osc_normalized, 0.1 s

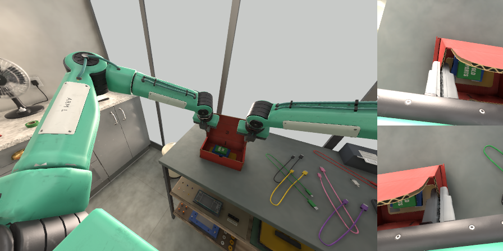R 666 -13 157, 47 1 -88, 4 -100 1, 2. L 658 183 159, 47 1 -88, 0 -100 -1, 2. Base. Camera 136 39 547, 74 36 -57, 44 -90 0

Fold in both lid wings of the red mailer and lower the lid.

[-0.039, 0.001, -0.040, 0.003, -0.124, -0.022, 1.00, -0.044, -0.007, -0.034, -0.008, -0.121, 0.031, 1.00, 0.000, 0.000, 0.000]
